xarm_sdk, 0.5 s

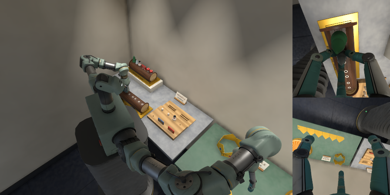R 387 -505 468, 0 0 -100, 0 100 0, 142, tips 0 -82 147, 71 41 147, -71 41 147. L 275 489 114, 0 0 -100, 79 61 0, 21, tips 0 20 146, 16 -8 147, -16 -9 146. Base. Camera -54 -579 1193, 30 61 -73, 89 -45 -1
right.set_servo_cartesian([386.9, -504.7, 467.6, 180.0, 0.0, 179.9])
right.set_gripper_position(850)
right.move_thumb(0.0, -81.8, 146.7)
right.move_index(70.7, 40.8, 146.7)
right.move_middle(-70.7, 40.8, 146.7)
left.set_servo_cartesian([275.4, 489.2, 113.7, -179.7, -0.1, 127.6])
left.set_gripper_position(128)
left.move_thumb(0.0, 19.6, 145.7)
left.move_index(15.8, -8.5, 146.6)
left.move_middle(-16.3, -9.1, 146.2)
base.move(0.0, 0.0, 0.0)

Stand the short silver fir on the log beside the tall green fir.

right.set_servo_cartesian([387.1, -504.8, 467.5, 179.9, -0.1, 179.9])
left.set_servo_cartesian([275.5, 489.6, 112.2, -179.8, -0.1, 127.6])
left.set_gripper_position(39)
left.move_thumb(0.0, 16.6, 144.7)
left.move_index(13.8, -7.5, 145.6)
left.move_middle(-13.2, -7.1, 145.2)
